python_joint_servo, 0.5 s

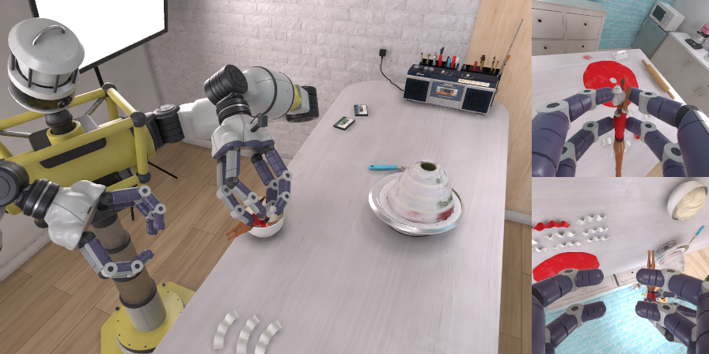R joints 88 26 -50 116 77 -83 -32, 646 44 328, 45 64 -62, -58 74 35, 49, tips 30 -37 211, 29 37 211, -29 37 210, -29 -37 211. L joints 99 52 -59 117 -108 82 -21, 764 273 381, 78 -28 -56, -8 -94 34, 19, tips 30 22 233, 29 -23 234, -29 -22 234, -29 20 234. Torso joints 553. Camera 1325 -69 1004, -66 42 -62, 59 81 -7
right.servo_j([1.533, 0.447, -0.876, 2.020, 1.341, -1.442, -0.559])
right.gripper.move(0.049)
right.move_thumb(0.030, -0.037, 0.211)
right.move_index(0.029, 0.037, 0.211)
right.move_middle(-0.029, 0.037, 0.210)
right.move_ring(-0.029, -0.037, 0.211)
left.servo_j([1.724, 0.907, -1.032, 2.035, -1.879, 1.427, -0.368])
left.gripper.move(0.019)
left.move_thumb(0.030, 0.022, 0.233)
left.move_index(0.029, -0.023, 0.234)
left.move_middle(-0.029, -0.022, 0.234)
left.move_ring(-0.029, 0.020, 0.234)
torso.move(0.553)

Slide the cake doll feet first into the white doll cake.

right.servo_j([1.537, 0.442, -0.877, 2.012, 1.348, -1.448, -0.563])
right.gripper.move(0.048)
right.move_thumb(0.030, -0.038, 0.211)
right.move_index(0.029, 0.037, 0.210)
left.servo_j([1.671, 1.113, -0.995, 2.043, -1.914, 1.271, -0.575])
left.gripper.move(0.005)
left.move_thumb(0.030, 0.005, 0.227)
left.move_index(0.029, 0.004, 0.222)
left.move_middle(-0.029, 0.004, 0.223)
left.move_ring(-0.029, -0.007, 0.222)
